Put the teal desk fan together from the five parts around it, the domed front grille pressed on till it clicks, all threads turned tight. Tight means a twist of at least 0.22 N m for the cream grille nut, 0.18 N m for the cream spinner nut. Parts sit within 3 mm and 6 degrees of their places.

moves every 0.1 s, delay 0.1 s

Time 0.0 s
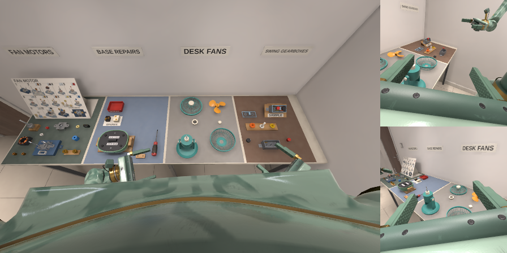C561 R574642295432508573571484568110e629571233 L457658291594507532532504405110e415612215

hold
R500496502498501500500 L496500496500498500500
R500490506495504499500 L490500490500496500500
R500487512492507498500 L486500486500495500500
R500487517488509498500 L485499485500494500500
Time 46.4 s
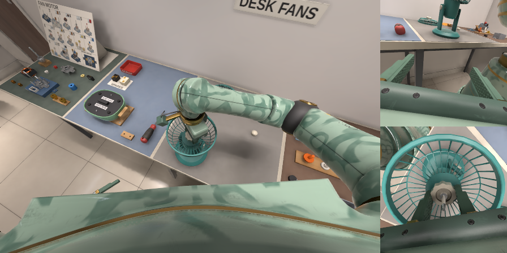C561 R499622306500600500453500588043e569583301 L435658260580508560560504420110e407596187

R500500500500503500490
R500500500500521500490
R500501500500541500500e501494504
R500501500500549500500
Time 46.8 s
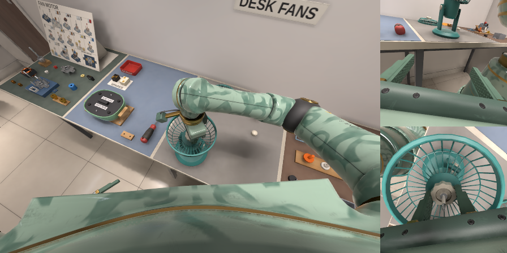C561 R499622306500600500483500598043e570581302 L435658260580508560560504420110e406596187

R500502500500550500500
R500503500500550500500e502493504
R500503500500550500500
R500504500500550500500
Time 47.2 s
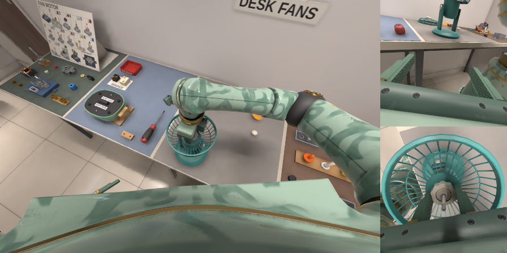C561 R499622306501600500556499583043e570577305 L435658260580508560560504420110e406596187

R500504500500550500500e502495503
R500505500500550500500e502497502
R500505500500550500500e501496502
R500505500501550501500e501496502
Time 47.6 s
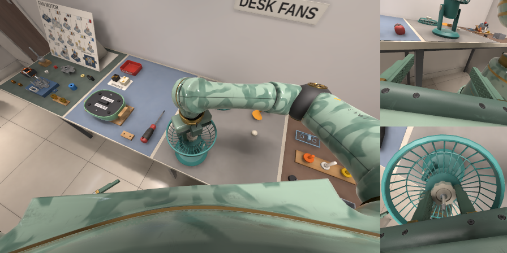C561 R499622306501600500598499521043e571573307 L435658260580508560560504420110e406596187

R500505500501550501500e501495502
R500505500500550500500e501495502
R500505499500550501500e500495502
R500505499500550501500e501496502
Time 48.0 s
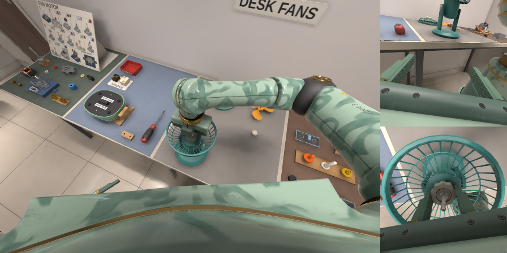C561 R499622306501600501585500447043e571569309 L435658260580508560560504420110e406596187

R499505499500550501500e500496502
R499505500500551501500e500496501
R499505500500547501500e500497501
R499505500500528500500
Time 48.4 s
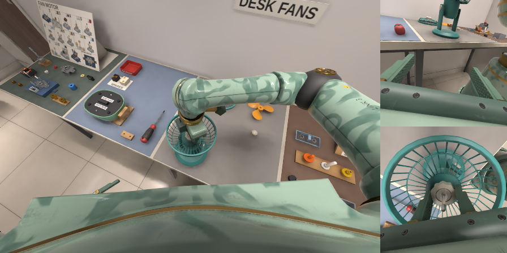C561 R499622306501600501522500403043e571565310 L435658260580508560560504420110e406596187

R499505500500510500500
hold
hold
R500502500
R500500500500502501514
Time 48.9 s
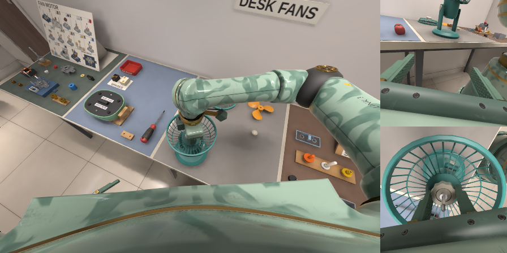C561 R499622306501600501520501402043e571565311 L435658260580508560560504420110e406596187

hold
hold
hold
hold
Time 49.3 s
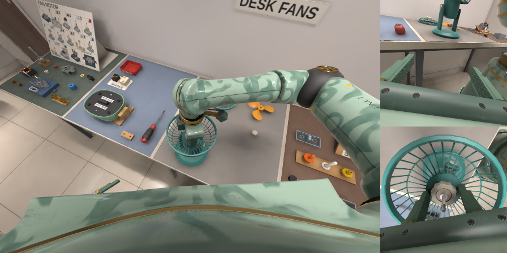C561 R499622306500600501518501402057e571565310 L435658260580508560560504420110e407596186

hold
R501486500500499499500
R503472501500498498500
R508461505501497497500
R515457509501495497500
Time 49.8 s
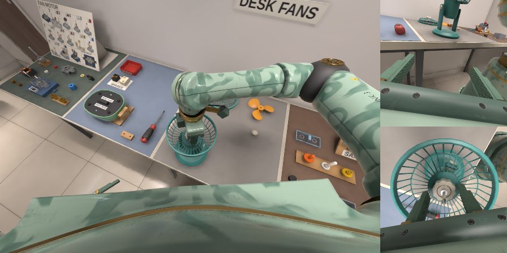C561 R500614306502600501520501402057e572555313 L435658260580508560560504420110e407596186

R525461514501495497500e519469501
R534468520501495496500e527477496
R540480524502494496500
R543491526502495496500
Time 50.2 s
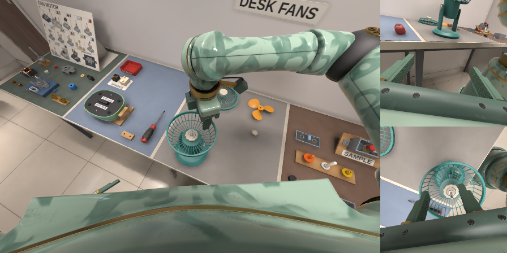C561 R512598314506600504528502404057e583545312 L435658260580508560560504420110e407596187

R544501527501495496500
R544507528501495496497
R544512527502495496500
R543516527502495496500e525518483
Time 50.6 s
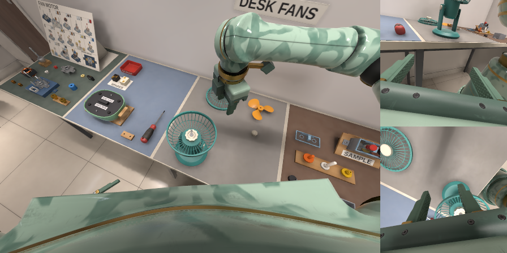C561 R532599326511599506535502406054e597548305 L435658260580508560560504420110e407596187

R542519526502495496500
R541521525502495496497
R540522525502495496500
R539524525502495497500
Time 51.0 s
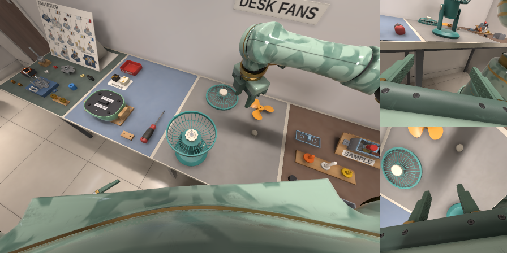C561 R550608337516598509543501410051e606555298 L435658260580508560560504420110e406596186

R539526524502495497500
R538527524503495496496
R536529524503495496500
R535531523502495497500
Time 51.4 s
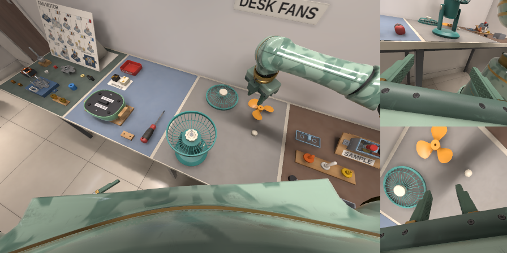C561 R567620348521597513550501413047e610562292 L435658260580508560560504420110e406596186

R535532522502495497500
R533533521503495497500
R529533519503495497500
R524531516502496497500
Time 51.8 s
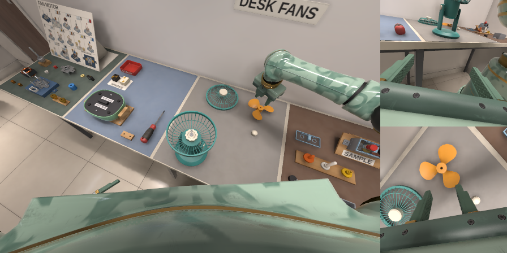C561 R583634358524596517556500417047e609568290 L435658260580508560560504420110e406596186

R515526511502497498500
R507520507502498499500
R502511503
R499503501
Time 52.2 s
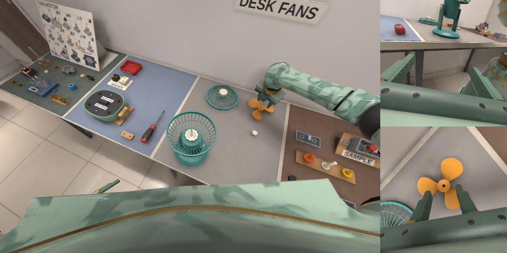C561 R589645362526595519560500420047e607571290 L435658260580508560560504420110e406596186

hold
hold
hold
hold
R500508500500499499500
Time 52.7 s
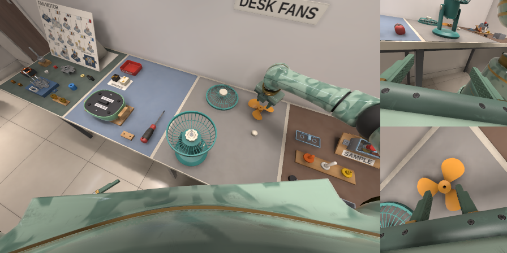C561 R589645362526595520560500420047e607571290 L435658260580508560560504420110e407596186

R500517500
R500521500
R500520500
R500516499
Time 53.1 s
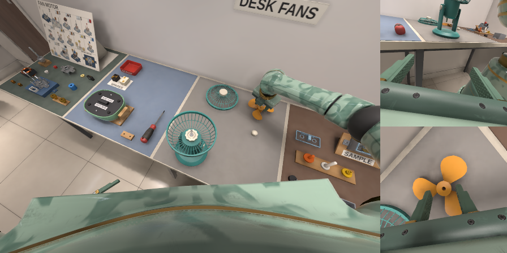C561 R589653362526594520560500420047e603575290 L435658260580508560560504420110e406596186

R500511500
R500506500
hold
hold
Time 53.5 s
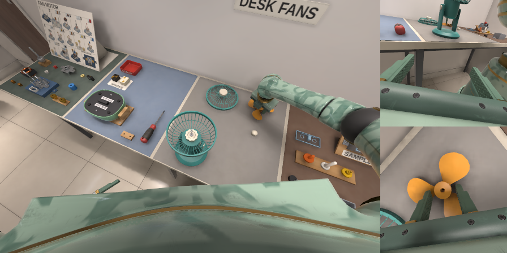C561 R589657362527594520560500420047e602576290 L435658260580508560560504420110e406596186

R500499500500500500460
R500499500500500500460
R500499500500500500469
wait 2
R500500500
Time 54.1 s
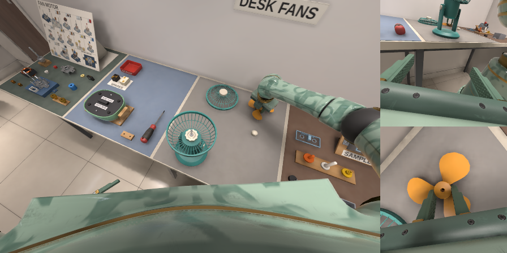C561 R589657362527594520560500420030e602576290 L435658260580508560560504420110e407596186

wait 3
R498487499500496500500
R495473497500491500500
R490463494500487500500
R483459490500484500500
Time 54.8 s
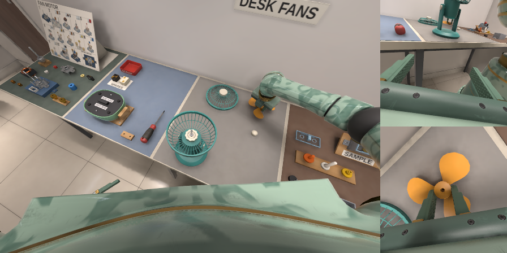C561 R587649361525594522568500426030e608572288 L435658260580508560560504420110e406596186

R477460486499482500500
R473463484499482500500
R470466481499482500500
R468469480499481500500
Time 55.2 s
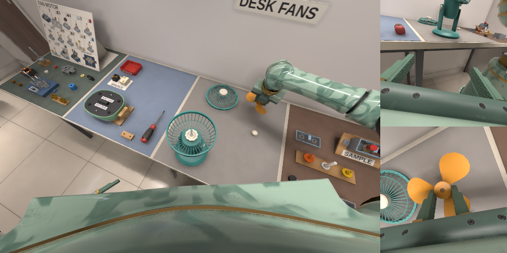C561 R575630354517594529586500450030e614566286 L435658260580508560560504420110e407596186

R466471478499481500500
R465473478499482500500
R464475477499481500500
R462477476500481500500
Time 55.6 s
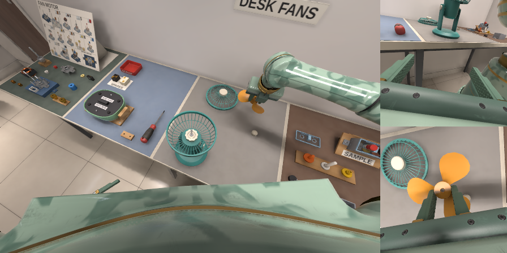C561 R562619345510594531596499473030e615562286 L435658260580508560560504420110e407596186

R462479475500482500500
R461480476499482500500
R460481475499481500500
R460482475499481500500
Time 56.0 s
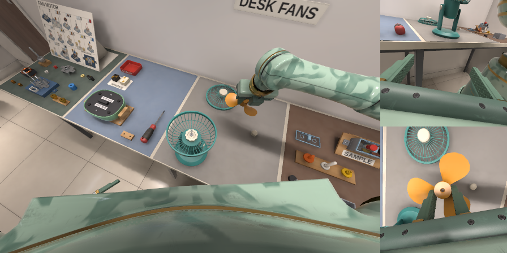C561 R543609333499594533600499504030e611561291 L435658260580508560560504420110e407596186

R460483474499481500500
R460485474499482500500
R459487473500482500500
R459488473500481501500
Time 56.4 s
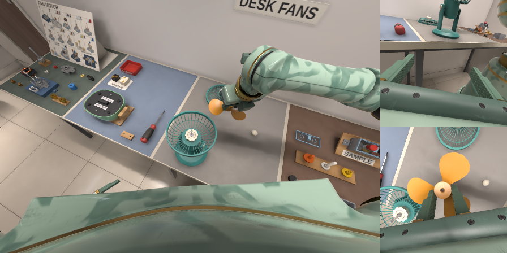C561 R527603323492595531596499529030e602559300 L435658260580508560560504420110e406596186

R459490473499481501500
R460493473499482500500
R461497474500483500500
R466501477500485500500
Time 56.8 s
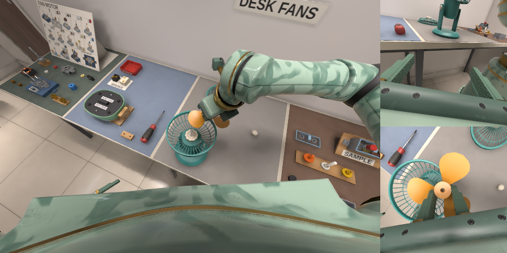C561 R509599311483595527584499555030e587559308 L435658260580508560560504420110e407596186

R476507484499489501500
R486511491499494501500
R494508495
hold
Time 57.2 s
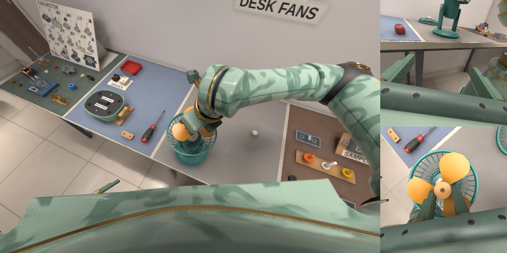C561 R500602305479595524575500566030e580563309 L435658260580508560560504420110e406596186

hold
R501499500500499500500
hold
R500500500
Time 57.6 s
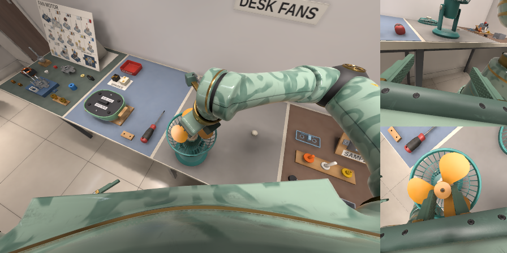C561 R500602305479595524575500567030e581563309 L435658260580508560560504420110e407596186

R500501500
R500504500
R500508500501501500500
R500511500
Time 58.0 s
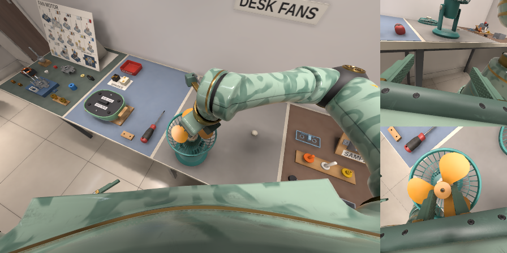C561 R500604305479595524575500566030e581564308 L435658260580508560560504420110e407596186

R500512500
R500515500
R500517500
R501515500
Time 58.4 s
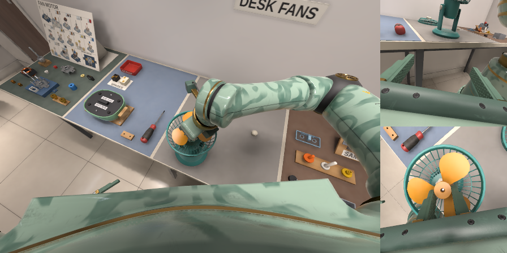C561 R500610305479595525575499566030e581570306 L435658260580508560560504420110e407596186

R501510500
R500505500
hold
hold
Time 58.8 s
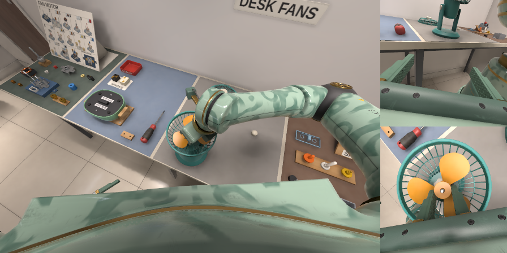C561 R500614305479595525575499566030e582572305 L435658260580508560560504420110e407596187

R500500500500500500514
hold
hold
hold
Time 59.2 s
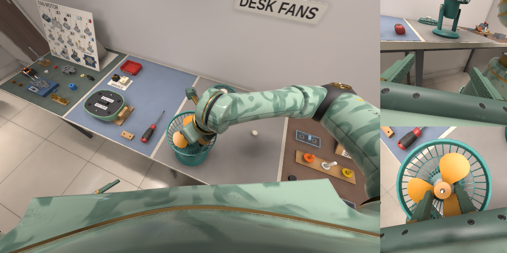C561 R500614305479595525575499566044e582572305 L435658260580508560560504420110e407596186

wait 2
R503487501499500500500
R509475502498501499500e505481507
R521475506497503498500e516479503
R533482510497504498500
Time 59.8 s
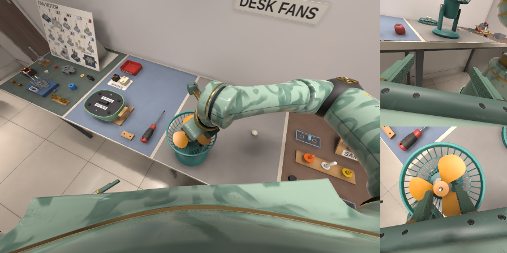C561 R505606306481596523576500564044e585565306 L435658260580508560560503420110e407596186

R542493513496504498500
R547505515496504497500
R548514514496504497500
R547518514496505497500
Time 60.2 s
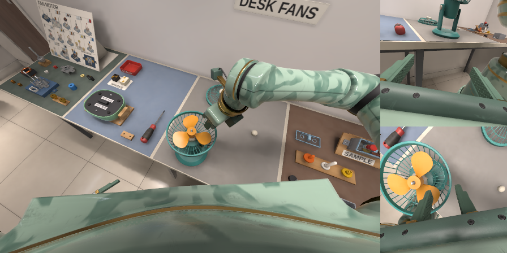C561 R522606312485597519580501560044e604562297 L435658260580508560560504420110e406596186

R546521514495505497500
R545524513495504497503
R544526513496504497500
R543527513496505497500
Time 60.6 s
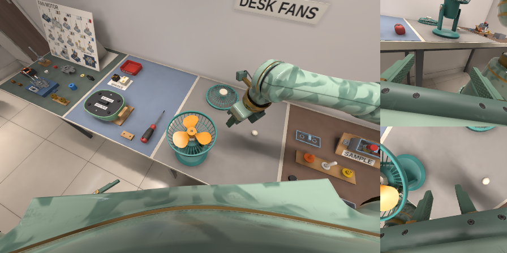C561 R542616318490599512584502555047e616563284 L435658260580508560560504420110e406596186

R542529512496505497500
R540530512496504497503
R539531511496504497500
R538533510497505497500
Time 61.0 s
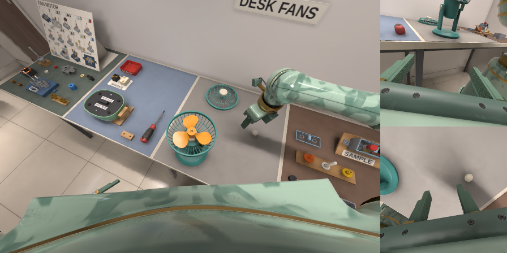C561 R560629323495600506587501549050e621564277 L435658260580508560560504420110e406596186

R533534508497504497500
R527532507497503497500
R517526504498503498500
R509520502499502499500
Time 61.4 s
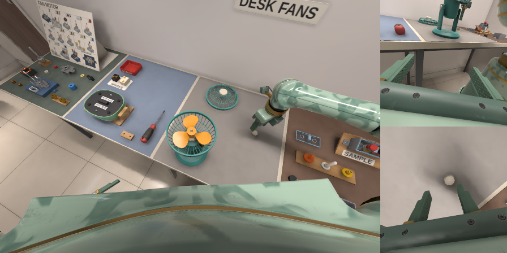C561 R574644327499600501590500543050e620567275 L435658260580508560560504420110e406596186

R504510501
R501502500
hold
hold
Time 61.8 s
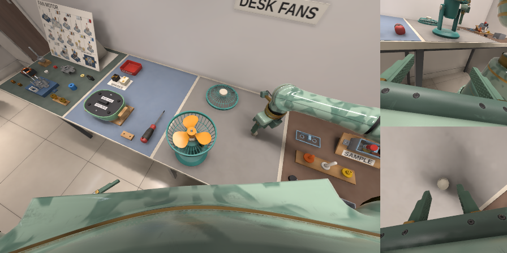C561 R576648327500600500591500542050e620568275 L435658260580508560560504420110e406596186

R499508500
R499516500
R499520500
R499519500
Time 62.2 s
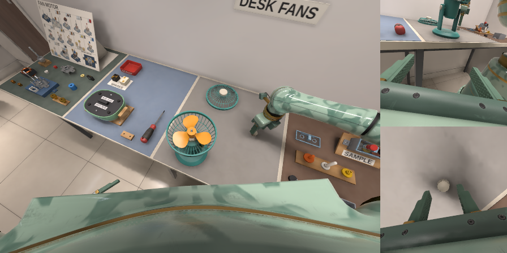C561 R575653327500600500591500542050e618571276 L435658260580508560560504420110e406596186

R500515500
R500511499500500499500
R500505499
hold
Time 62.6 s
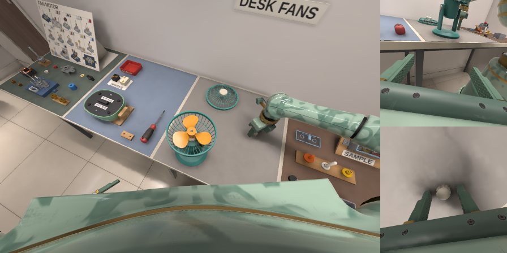C561 R575659327501600500591499542050e617574276 L435658260580508560560504420110e406596186

R500500500
R500500500500500500460
R500500500500500500460
R500499500500500500460
hold
R500500500500500500460
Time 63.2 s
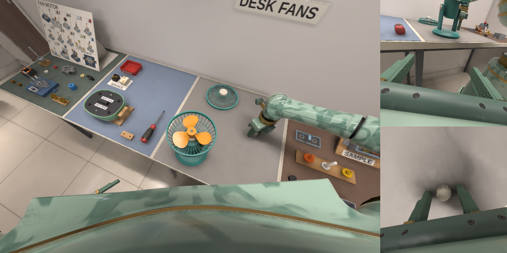C561 R575659327501600500591499542033e617574276 L435658260580508560560504420110e406596186

R500500500500500500475
hold
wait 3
R498486500500496500500
R496472499500491500500
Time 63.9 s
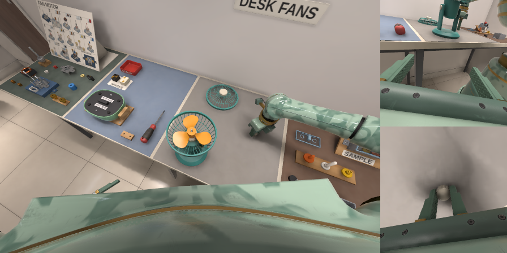C561 R575657327501600500590499545025e617573276 L435658260580508560560504420110e406596186

R491463496500486500500
R484458495500483500500
R478457494499481500500
R473460493499481500500
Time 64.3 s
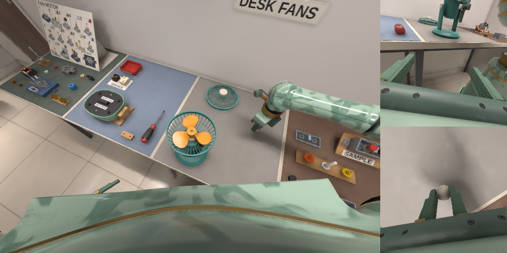C561 R568639325501600501576499565025e620566278 L435658260580508560560504420110e406596186

R469463491499481500500
R467465490499480500500
R465467490500480500500
R463470490500481500500
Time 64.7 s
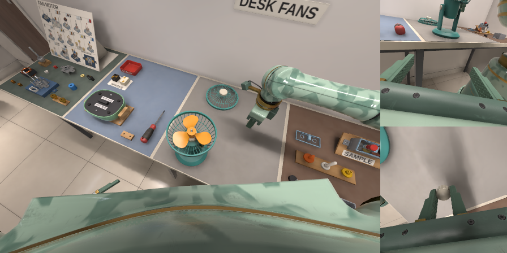C561 R554623321500600501553499585025e616563284 L435658260580508560560504420110e406596186

R462472489499481500500
R460473489499481500500
R459476489500481500500
R458478488500481500500
